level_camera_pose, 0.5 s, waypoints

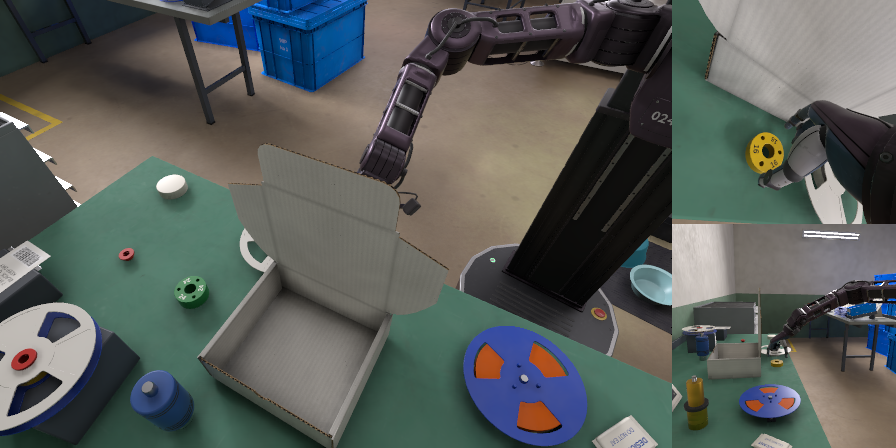R 11 569 414, 0 100 0, -72 0 -70, 49, tips 13 -3 104, 13 80 105, 5 36 62, -8 34 55, -18 33 50. Base. Camera 617, -1 74 67, 100 1 0
R503642353500600500428500430049t500500500i500500500m500500500r500500500l500500500 B500500500

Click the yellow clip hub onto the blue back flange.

R503651353500600500428500430048i500501500
